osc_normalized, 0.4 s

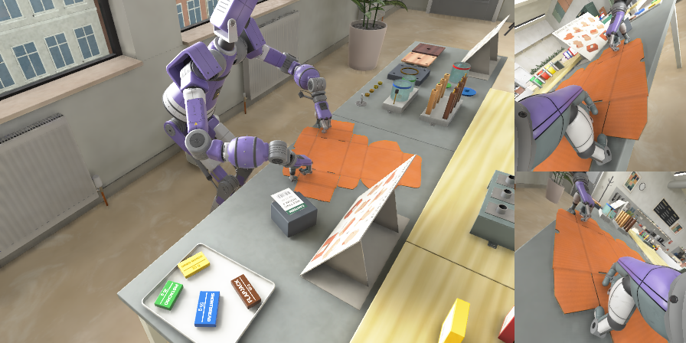R 559 -202 -1, 6 10 -99, 46 88 12, 27, tips 13 18 106, 16 75 107, 6 44 74, -10 40 66. L 512 153 -1, 9 -9 -99, -67 74 -12, 26, tips 15 -18 106, 16 -75 107, 6 -44 74, -10 -40 66. Base. Camera 970 -1257 925, -39 68 -62, 88 48 -3

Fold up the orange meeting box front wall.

[-0.222, 0.076, -0.002, -0.001, -0.001, -0.137, 0.46, 0.007, 0.006, 0.001, 0.000, 0.000, 0.000, 0.000, 0.000, 0.000, 0.000, 0.000, 0.000, -0.037, 0.085, -0.001, -0.002, 0.001, -0.136, 0.47, 0.002, 0.006, 0.003, 0.000, 0.000, 0.000, 0.000, 0.000, 0.000, 0.000, 0.000, 0.000, 0.000, 0.000, 0.000]
